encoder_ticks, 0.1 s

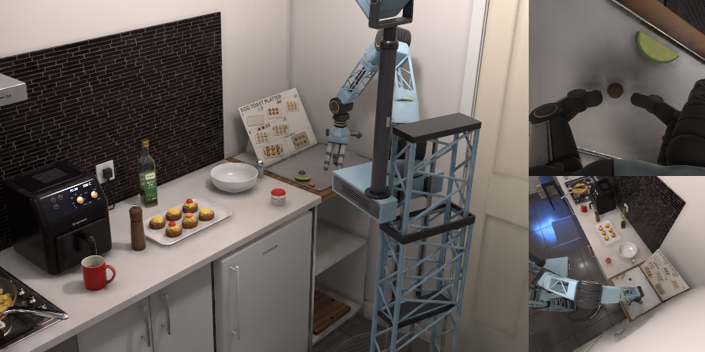R joints 31 53 22 98 -33 35 -122, 725 -181 30, 0 -1 -100, -67 74 -1, 44, tips 0 -35 158, 30 124 157, 0 32 160, -30 125 157. Torso joints 653. Camera -1778 1578 1354, 80 -43 -42, -48 -88 0
2404,2650,2303,3166,1677,2449,658,44,0,-35,158,30,124,157,0,32,160,-30,125,157,653

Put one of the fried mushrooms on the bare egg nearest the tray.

2404,2652,2303,3166,1677,2448,658,44,0,-35,158,30,125,157,0,32,160,-30,125,157,653
